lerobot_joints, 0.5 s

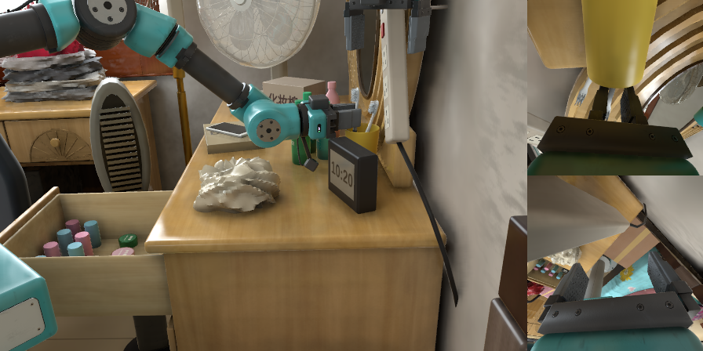R joints 0 34 86 -23 62 11, 670 -357 1025, 0 0 -100, 0 -100 0, 94. L joints -13 80 60 146 43 -3, 840 -192 850, 79 -61 1, 61 78 14, 22. Camera -8 -739 1115, 67 65 -37, 68 -73 -5
{"right_j1.pos": 0.3, "right_j2.pos": 33.9, "right_j3.pos": 85.7, "right_j4.pos": -22.8, "right_j5.pos": 62.3, "right_j6.pos": 10.7, "right_grip.pos": 100, "left_j1.pos": -13.0, "left_j2.pos": 80.4, "left_j3.pos": 60.5, "left_j4.pos": 145.9, "left_j5.pos": 43.4, "left_j6.pos": -2.8, "left_grip.pos": 24}

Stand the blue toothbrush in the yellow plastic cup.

{"right_j1.pos": 0.3, "right_j2.pos": 33.9, "right_j3.pos": 85.6, "right_j4.pos": -22.8, "right_j5.pos": 62.3, "right_j6.pos": 10.7, "right_grip.pos": 100, "left_j1.pos": -12.7, "left_j2.pos": 79.1, "left_j3.pos": 63.3, "left_j4.pos": 146.5, "left_j5.pos": 44.7, "left_j6.pos": -3.8, "left_grip.pos": 24}
